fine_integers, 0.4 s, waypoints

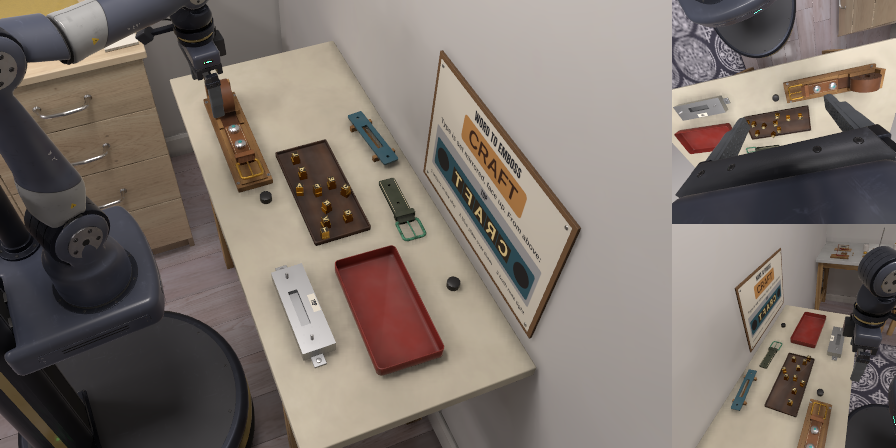R 370 111 290, 0 0 -100, 0 100 0, 110. Base. Camera 164 -874 1117, 27 56 -78, 90 -44 0
37010,11137,28988,-1,31374,-33,11000,0,0,0

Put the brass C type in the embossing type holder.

37637,11055,28788,0,31417,-10,11000,4962,-1214,1
